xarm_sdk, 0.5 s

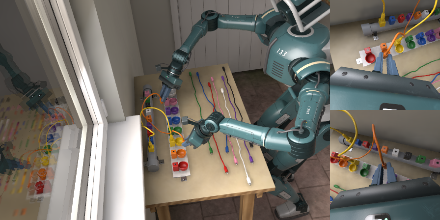R 625 -37 133, 52 34 -78, 51 -86 -4, 12. L 552 248 123, 52 -34 -78, -51 -86 4, 12. Base. Camera 604 1211 1182, 1 -74 -67, -99 9 -11
right.set_servo_cartesian([624.7, -37.2, 133.0, -176.9, -38.3, 28.5])
right.set_gripper_position(90)
left.set_servo_cartesian([552.5, 248.2, 122.8, 177.4, -38.4, -29.1])
left.set_gripper_position(89)
base.move(0.0, 0.0, 0.0)

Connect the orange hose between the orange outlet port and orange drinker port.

right.set_servo_cartesian([663.8, -15.2, 117.6, -179.8, -44.8, 29.6])
right.set_gripper_position(0)
left.set_servo_cartesian([570.5, 236.3, 92.2, 179.9, -45.2, -30.2])
left.set_gripper_position(0)
